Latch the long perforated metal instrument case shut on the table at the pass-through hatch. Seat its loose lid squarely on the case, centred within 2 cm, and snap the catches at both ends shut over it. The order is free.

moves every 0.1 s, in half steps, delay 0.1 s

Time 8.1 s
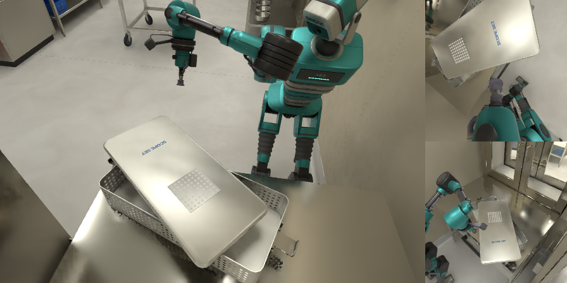C545 R478607416492592461443528577040e538571393

hold
R502506489502498501500e510500500
R502514472502496504500e527496499
R504526449503492509500e543510493
R507536430505488513500e553532486
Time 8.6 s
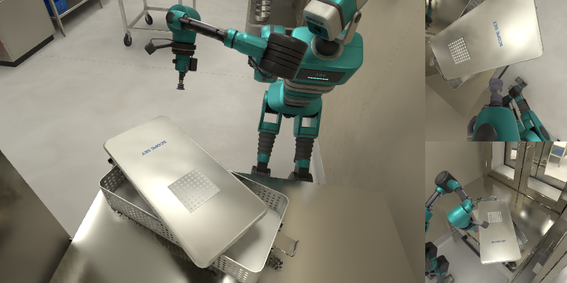C545 R478610409490592462439525575040e544572393

R509544416506486516500e555556480
R509548409506486516500e551572479
R508552411505486513500e547568484
R507554415504488515500
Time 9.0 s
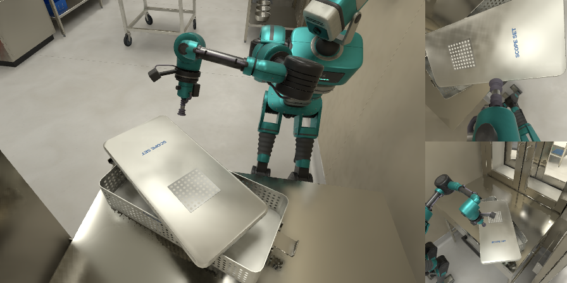C545 R480621390484592465429514569040e555586389

R506556421504488515500
R505558429505488513500e501674491
R505552443503490509500e496654502
R506536460501492506500e499580509
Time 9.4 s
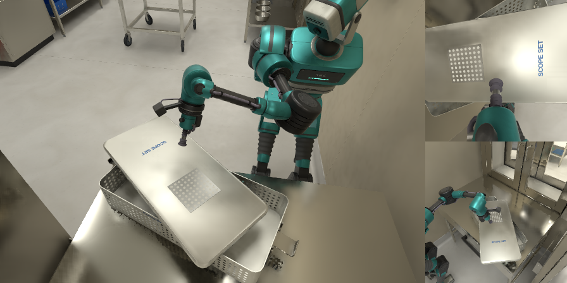C545 R482633374478592467423504563040e558614388

R505516479499496504500e503534507
R500508493
hold
hold
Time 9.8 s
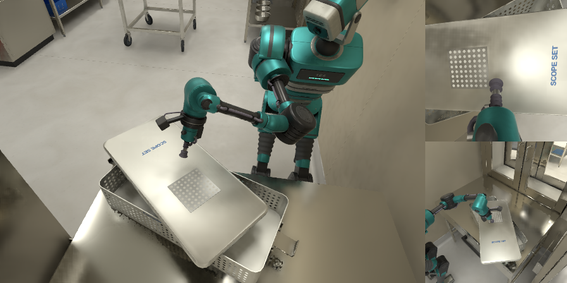C545 R482635372477591467421502562040e559618389

hold
hold
R497506498509500494500
R493514493518500488500
R488522489524500483500
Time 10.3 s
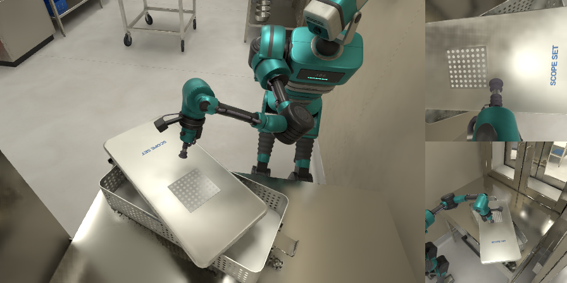C545 R481637371481594473422502562040e556618388

R485526487529500479500
R486530485532500478500
R487530487528500480460e453492497
R491526492519500486500e470492498
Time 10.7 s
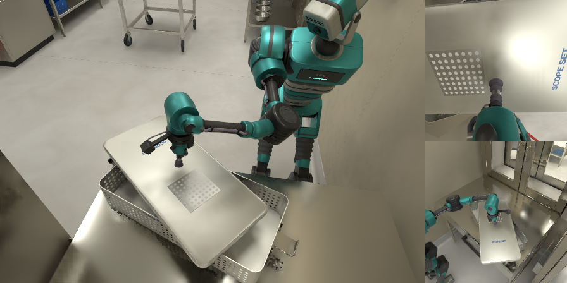C545 R478643368496600495422500562040e545617387

R495524497510500492500
R498522499
R500520500
R500512500500500500500
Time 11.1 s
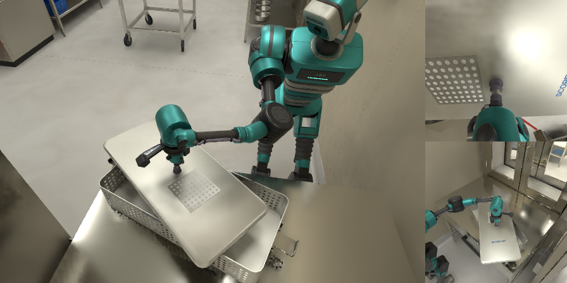C545 R478648367500600500422500562000e543618387

R500504500
hold
hold
R501484498500498500500
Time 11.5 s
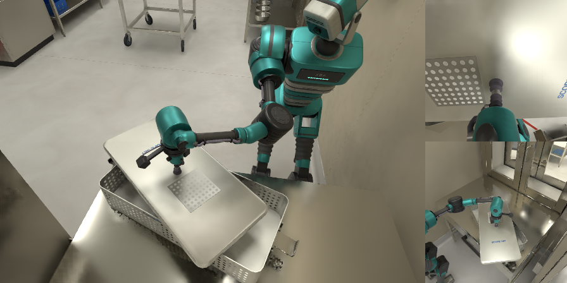C545 R478648367500600500422500562000e543618387

R505464496500494500500e503472495
R512460489500486500500e512462494
R521470483500478500500e515474496
R525484478500474500500e517490500
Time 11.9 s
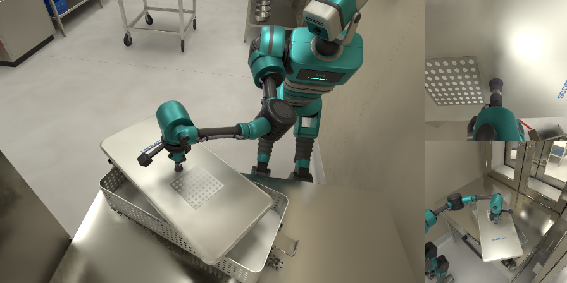C545 R480642365500600500416500554000e545613386

R525492478500474500500e519496501
R527500475500474500500
R528502473500476500500
R526506477498484499500
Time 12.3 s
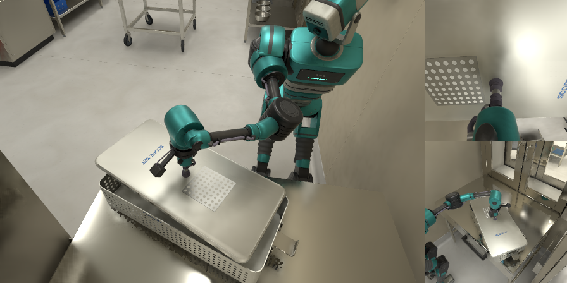C545 R486642360500600501407500536000e549613386

R522508481498492499500
R514504490500496500500
hold
hold
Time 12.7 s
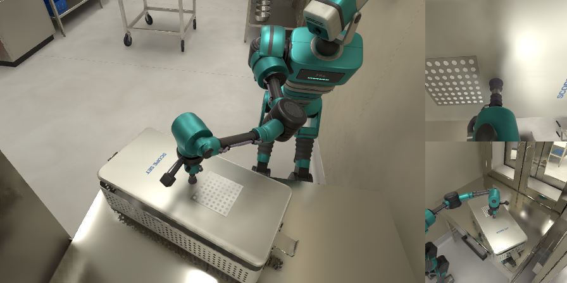C545 R489644357500600500405500531000e551613387

hold
R500506500
R500516500
R498518499500498500500
R498512499
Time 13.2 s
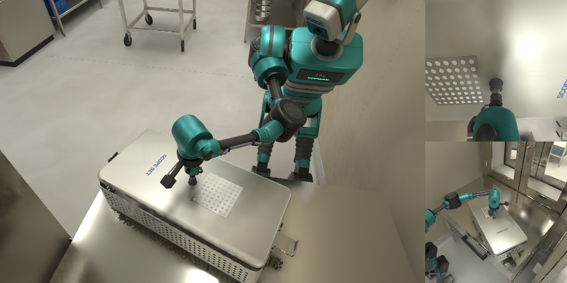C545 R489647357500600500405500531000e551615387

R498506496
R496502492
R496500492
R496500492
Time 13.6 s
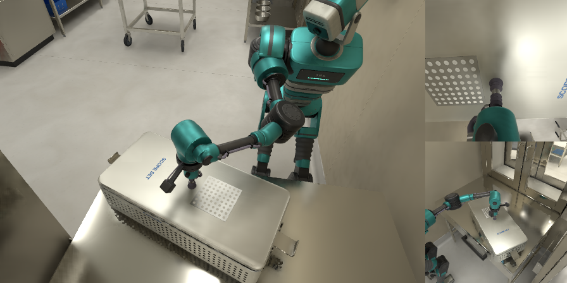C545 R488649356500600500405500531000e550616387

hold
R498500499500500500530
R500500500
R502500501
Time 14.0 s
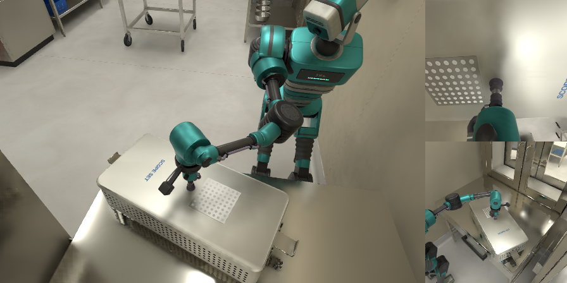C545 R488649355500600500405500531000e549616387

hold
hold
R500502500
hold
R500496500
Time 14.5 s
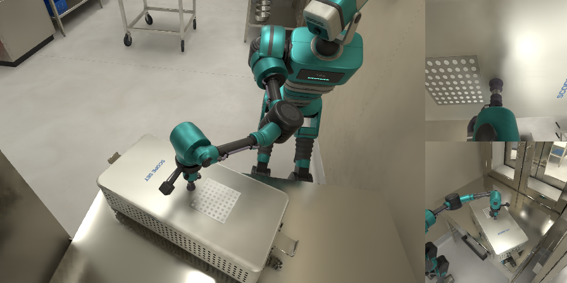C545 R488649355500600500405500531040e549616387

R500474500496500502500
R495452504491498503500
R478444521483496503500
R456450540478494504500
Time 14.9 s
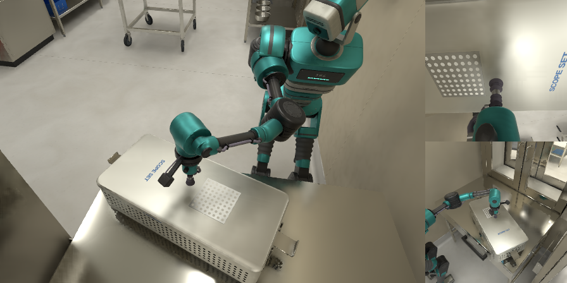C545 R486641357498600493404501529040e549612386

R435470555477494506500
R423488566477496506500
R418498573477496506500e446492501
R418500573477494506500
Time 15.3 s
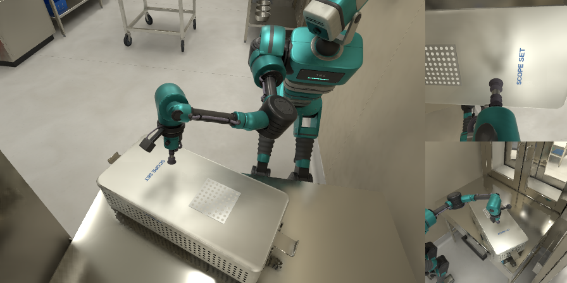C545 R470637371495597474403502525040e540610386

R418498573477494506500e429478507
R418498573475494507500e424466511
R420500571477494506500
R418500573477496506500
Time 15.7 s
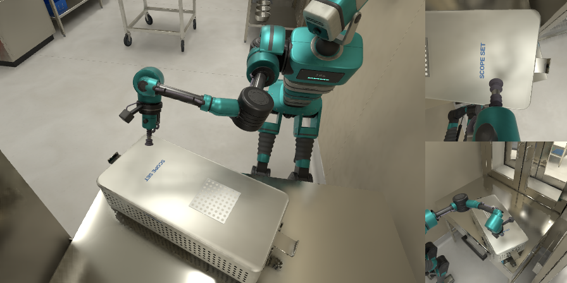C545 R452636387492590457402502521040e523605389

R417502571477496506500e408464539
R421506569477494506500e407468547
R429524561477494506500e413490552
R439544550479496505500e427514549
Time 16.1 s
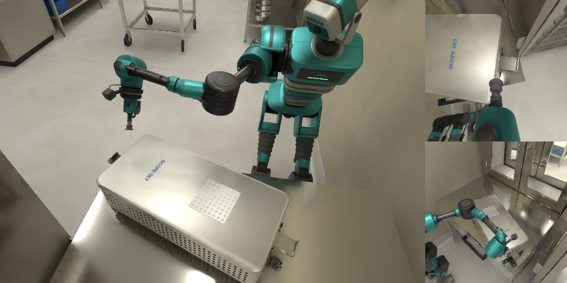C545 R434639402491580440401501516040e502600399

R460564530485498504500e455530534
R480576511489498505500
R490566500493500503500
R496550499497500501500
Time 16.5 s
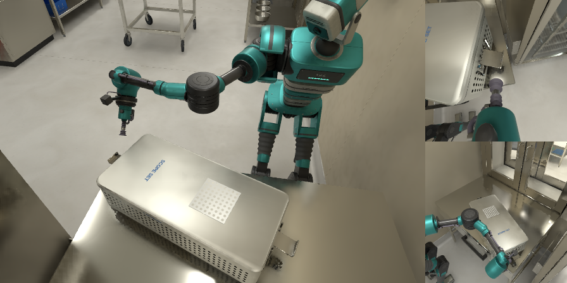C545 R428654406490574433401500515040e494607405

R498526499
hold
hold
R502500501
R500504500
